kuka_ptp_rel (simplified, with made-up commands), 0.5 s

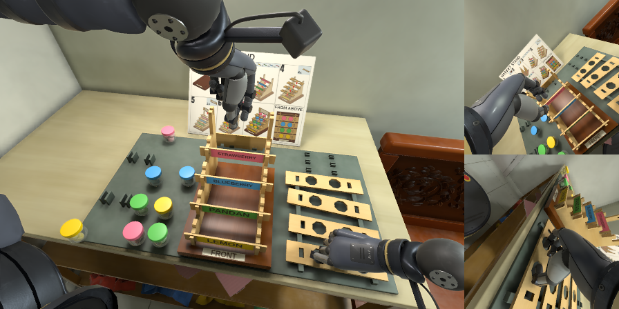R joints 72 60 -102 125 74 -32 -43, 396 -117 817, 34 7 -94, -19 98 0, 26, tips 17 18 106, 16 75 107, 6 43 75, -10 40 66, -22 39 59. L joints 138 47 -104 130 -88 81 -99, 418 141 1140, 0 1 -100, -100 0 0, 13, tips 14 -33 124, 24 -61 125, 6 -61 125, -10 -40 66, -22 -39 59. Torso joints 662. Base. Head 22 46. Camera 125 30 1374, 64 26 -72, 38 -93 0

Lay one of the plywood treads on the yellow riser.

R: PTP_REL {A1 -0.46, A2 0.13, A3 0.13, A4 0.27, A5 -1.84, A6 0.32, A7 1.42}
R: GRIP(17.2)
R: SET_thumb({thumb_x -1.4, thumb_y 4.6, thumb_z 0.1})
R: SET_index({index_x 1.0, index_y -8.9, index_z 0.0})
L: GRIP(13.1)
